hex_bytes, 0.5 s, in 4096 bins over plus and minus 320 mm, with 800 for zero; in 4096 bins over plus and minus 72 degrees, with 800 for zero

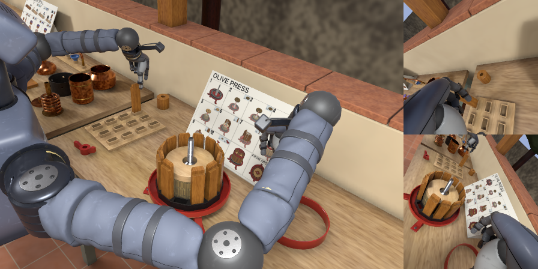R 185 512 660, 0 100 0, -27 0 96, 49, tips 15 3 125, 15 90 125, 6 44 75, -10 40 66, -22 39 60. L -193 591 1226, 1 100 0, -11 0 -99, 40, tips 15 -9 124, 15 -84 125, 7 -44 74, -10 -40 66, -21 -39 59. Base. Camera 833, 2 56 83, 100 -4 0

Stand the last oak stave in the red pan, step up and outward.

8008008008008008007D580080080080080080080080080080080080080080080068F5118E27FE8053AD950800800800800800800800800800800800800800800800800800800
